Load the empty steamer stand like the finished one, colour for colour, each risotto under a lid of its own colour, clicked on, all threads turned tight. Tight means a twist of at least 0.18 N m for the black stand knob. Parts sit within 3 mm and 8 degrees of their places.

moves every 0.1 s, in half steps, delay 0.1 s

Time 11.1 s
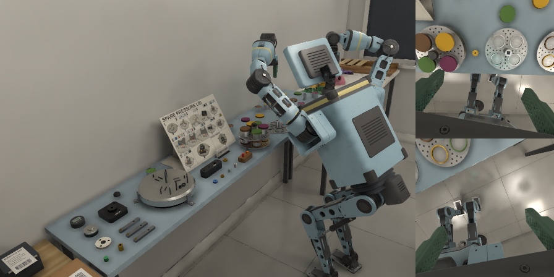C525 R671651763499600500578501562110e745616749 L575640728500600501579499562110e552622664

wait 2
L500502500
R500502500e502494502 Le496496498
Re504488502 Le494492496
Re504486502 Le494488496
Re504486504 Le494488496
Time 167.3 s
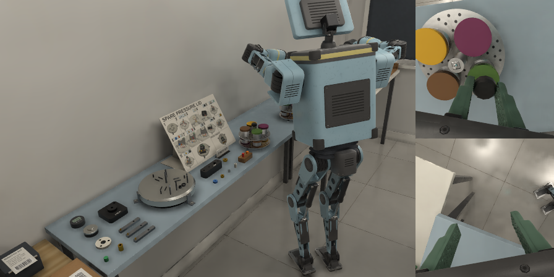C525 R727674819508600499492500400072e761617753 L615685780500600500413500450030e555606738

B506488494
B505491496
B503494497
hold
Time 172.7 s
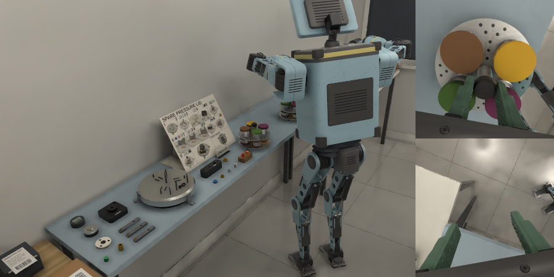C525 R735674822509600499490500401072e768617755 L625693785501600501576500435030e560620746

hold
L500500500500500500500
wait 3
L498502496498466502510
L498504494498428502509
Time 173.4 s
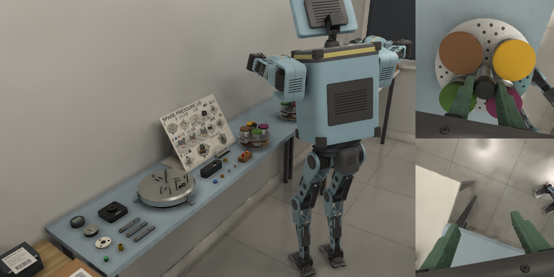C525 R735674822509600499490500400072e768617755 L625693785501600501575500434030e560620746

L498504494498404502500
L498504494500394502500
L498504494500388502500
L498504494500388500500e504492500
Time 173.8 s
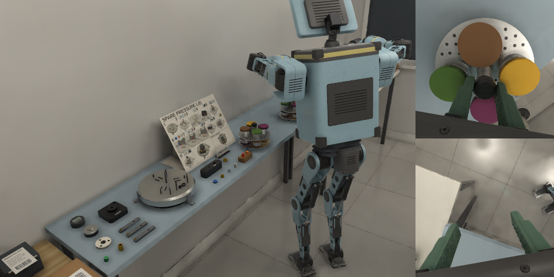C525 R735674822509600499490500401072e768617755 L625693785501600501600500492030e560620746

L498504496500386500500
L500498500500386500500
L500502500500388500500
L500500502500388502500
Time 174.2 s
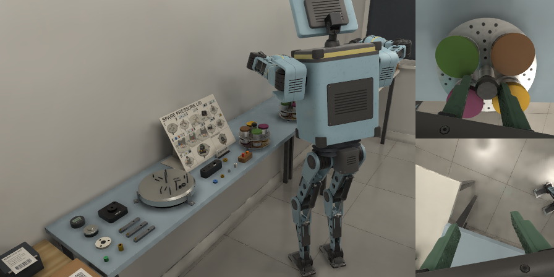C525 R735674822509600499490500400072e768617755 L625694784501600500572500569039e561618746

L500498500500388502500e506486502
L500500500502388500500
L500500500502388500500
L500500500502388500500
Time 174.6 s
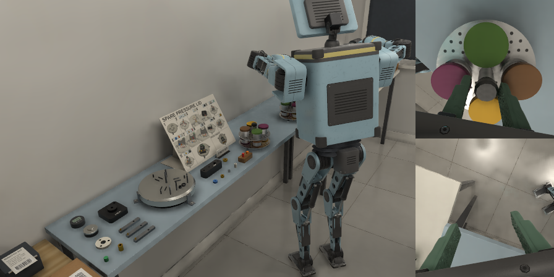C525 R735674822509600499490500401072e768617755 L625694784500600500487500599039e561616746

L500500500502388500500
L500500500500388500500e506486502
L500500500500388500500
L500500500502388500500
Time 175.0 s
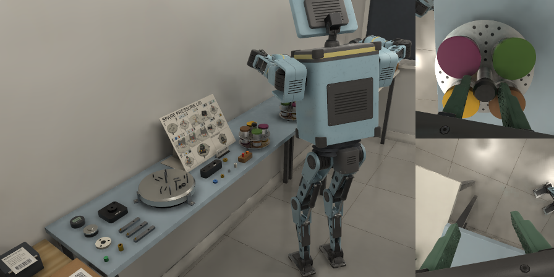C525 R735674822509600499490500400072e768618755 L625694784500600500417500556039e562614746

L500498500502388500500
L500500500500386500500
L500500500500388500500
L500500500500388500500e510484500
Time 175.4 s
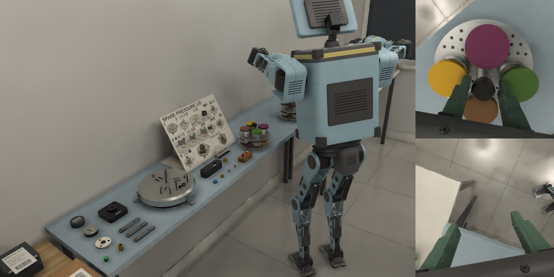C525 R735674822509600499490500401072e768618755 L625694784500600500401500486039e563612746

L500500500500388500500
L500500500502390502500
L500502500500400500500
L500498500500422500485
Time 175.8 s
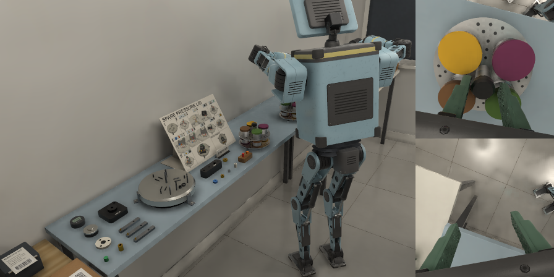C525 R735674822509600499490500401072e768617755 L625694784500600500443500418039e564609746

L500498500500484500500
L500500500500550500500
L500500496498590500500
L500500496498608500500
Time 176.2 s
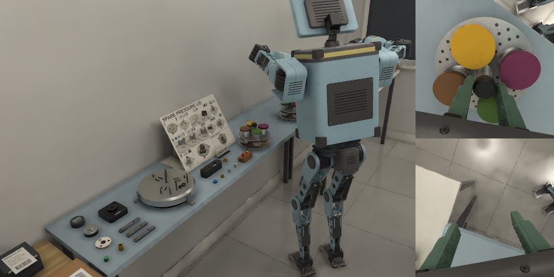C525 R735674822509600499490500400072e768617755 L625693785500600500457500410031e565609746

L500500494498614500492
L500500494498616500500
L500502494498614500500e496508500
L498502494498614500500
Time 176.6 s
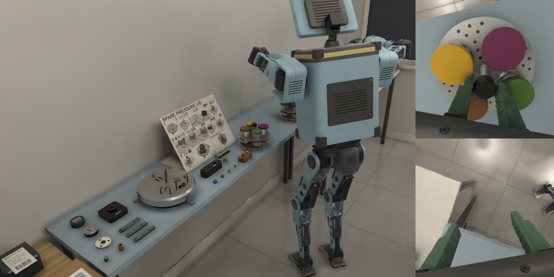C525 R735674822509600499490500401072e768617755 L625693785500600501405501469031e563612746

L498502494498616502500
L498502494496616502500
L498502494496616502500
L498502494498616502500
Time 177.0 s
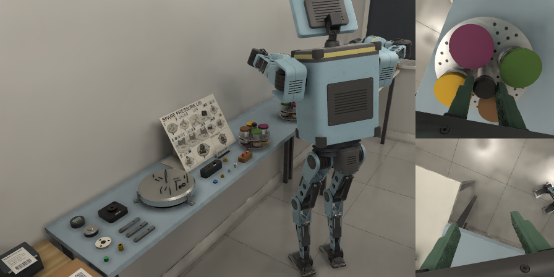C525 R735674822509600499490500401072e768617755 L626693785501600500419500559031e562615746

L498502494498614500500
L496502494498614502500
L496502494498616502500e498504500
L496502494498616500500
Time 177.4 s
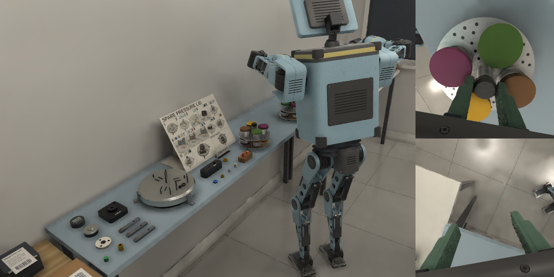C525 R735674822509600499490500401072e768617755 L626693785500600501479500598031e561617746

L496502496498614500500
L496502496498614502500
L496502496498616502500
L496502496498616502500
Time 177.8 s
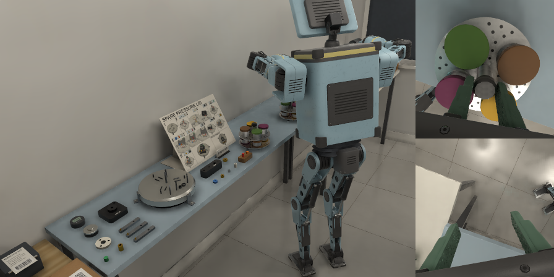C525 R735674822509600499490500401072e768617755 L626693784501600501558499581031e561618746

L496502496498616502500e502502500
L498502496496614502500
L498502496498614502500
L498502496498612502500
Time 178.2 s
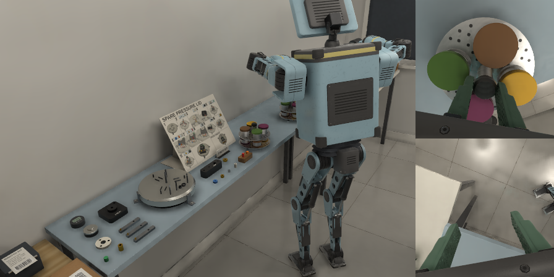C525 R735674822509600499490500401072e768617755 L625693784501600500600499501031e560620746

L498502496498604502500
L498502496498588502500
L498502496498554502500
hold
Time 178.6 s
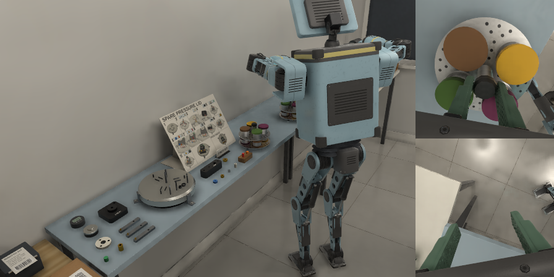C525 R735674822509600499490500400072e768617755 L625693784501600500581499441031e560621746

hold
L500502496500502502500
hold
L500500500500500500500
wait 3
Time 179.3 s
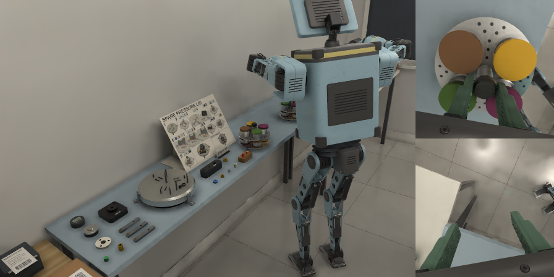C525 R735674822509600499490500401072e768617755 L625694784501600500576500435031e560621746

L500500498500468502510
L500502496500430502508
L500502498500406500500
L500500500500394500500
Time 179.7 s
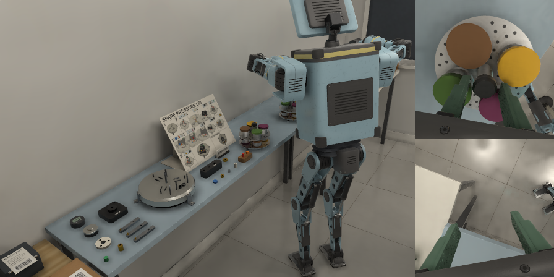C525 R735674822509600499490500401072e768617755 L625694784500600500596500473041e560621746

L498500500502390500500
L500500500502388500500e502490500
L500500500500386500500
L500498500500386500500
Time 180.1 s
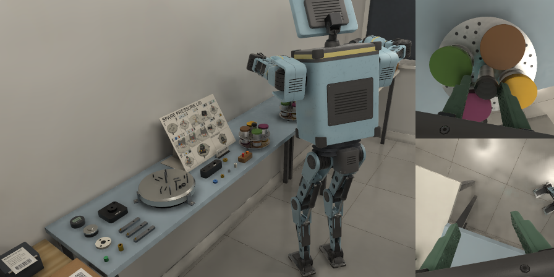C525 R735674822509600499490500401072e768617755 L625694784500600500590500543039e560620746

L500500500500388500500
L500500500502388502500
L500500500502388502500e504490502
L500500500502390500500
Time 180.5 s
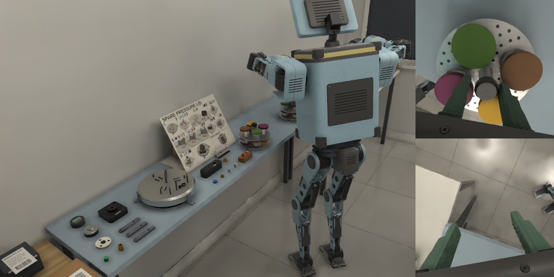C525 R735674822509600499490500400072e768617755 L625694784500600500528500596039e561619746

L500500500502388500500
L500498500500386500500
L500500500500388500500e504488500
L500500500502388500500
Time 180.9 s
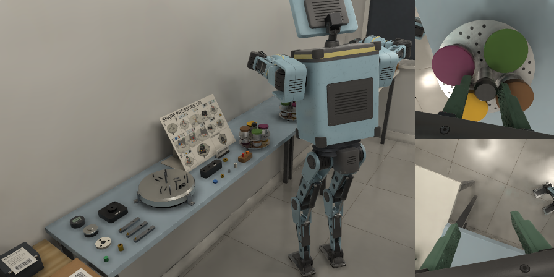C525 R735674822509600499490500401072e768617755 L625694784500600500447500585039e561618746

L500500500502388500500
L500500500500388500500
L500498500500388500500
L500498500502388500500
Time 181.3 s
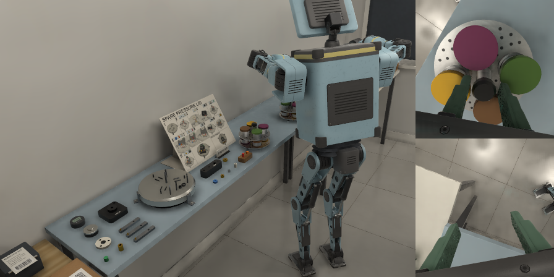C525 R735674822509600499490500401072e768617755 L625694784500600500402500518039e562616746

L500500500502388502500e506486500
L500500500500388500500
L500500500500388500500
L498500500500390500500
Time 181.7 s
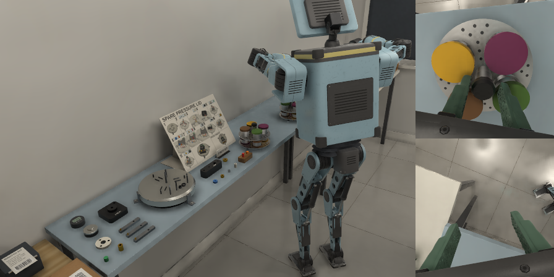C525 R735674822509600499490500401072e768617755 L625693784500600500421500439039e563613746

L500500500502400500500
L502500500502420500485e508486500
L502500500500484500500
L500500500498550500500
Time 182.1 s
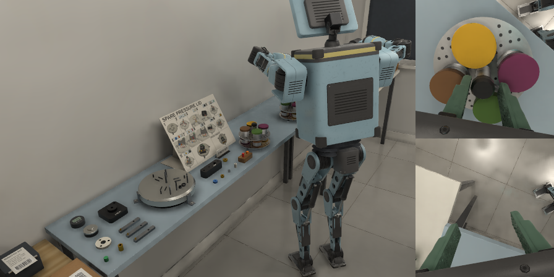C525 R735674822509600499490500400072e768617755 L625693784500600501473501404032e563611746

L500500496498592500500
L500500496498608500500
L500500496498614500493
L498500494498614500504
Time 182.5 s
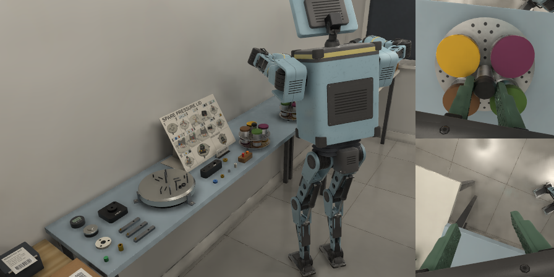C525 R735674822509600499490500400072e768617755 L625694785501600501419501441030e563613746

L498500494498614502500
L498500494498614502500
L498500494498616502500e500504502
L498500494498616502500
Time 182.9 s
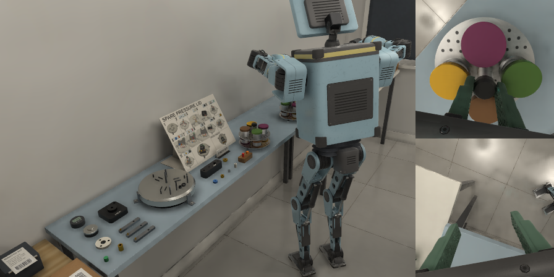C525 R735674822509600499490500400072e768617755 L625694785501600501402500521030e562616746

L498500494498614502500
L498500494498614502500
L498500494498614502500
L498500494498614502500
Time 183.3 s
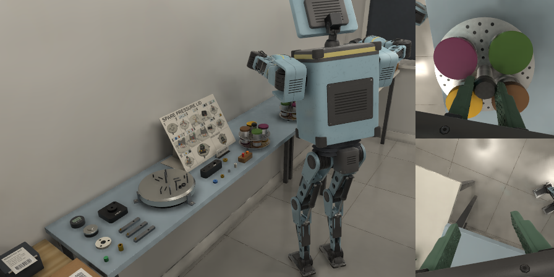C525 R735674822509600499490500401072e768617755 L626694785501600501450500587030e561617746

L498500494498616502500
L498500494498616502500e500502500
L498500496498614502500
L498500496496614502500
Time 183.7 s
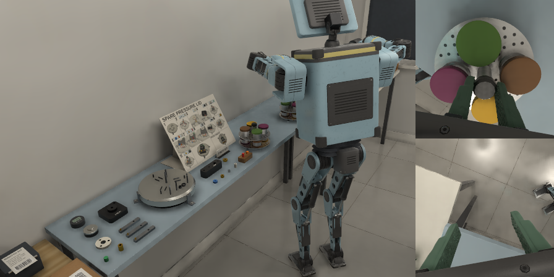C525 R735674822509600499490500401072e768617755 L626694785501600501531499595030e561618746

L498500496496614502500
L498502496496614500500
L498502496496616500500
L498502496498616502500e502500500
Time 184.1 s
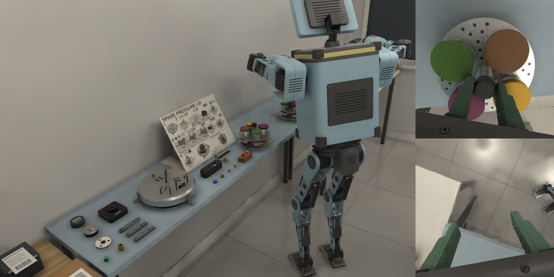C525 R735674822509600499490500400072e768617755 L625694784501600501591499541030e560620746

L498502496498614502500
L498502496498612502500
L498502496498602502500
L498502496498588502500
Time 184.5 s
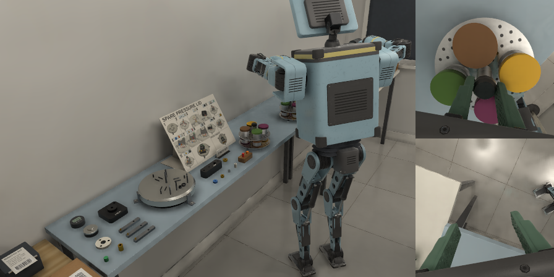C525 R735674822509600499490500400072e768617755 L625694784501600501592499461030e560621746

L498502496498554502500
hold
hold
hold
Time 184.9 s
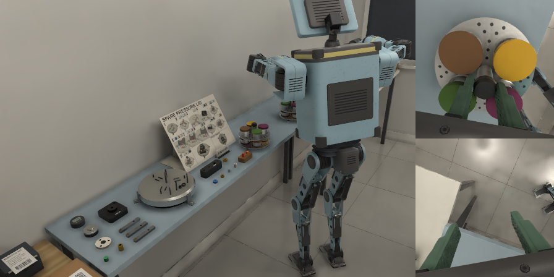C525 R735674822509600499490500400072e768617755 L625694784501600500576500435030e560621746

L500500500500500500500
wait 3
L498500498500468502510
L498500496500430502509
L500500496500406500500
L500500498500394500500
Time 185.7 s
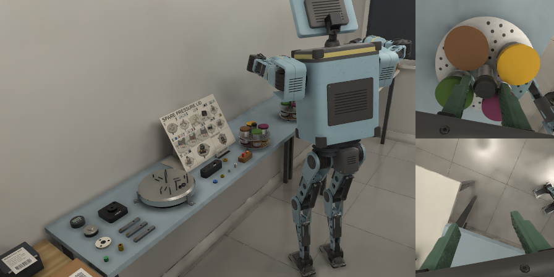C525 R735674822509600499490500401072e768617755 L625694784500600500593500463039e560621746

L500500500502388500500
L500500502502388500500e502492500
L500500500500388500500
L500500500500388500500
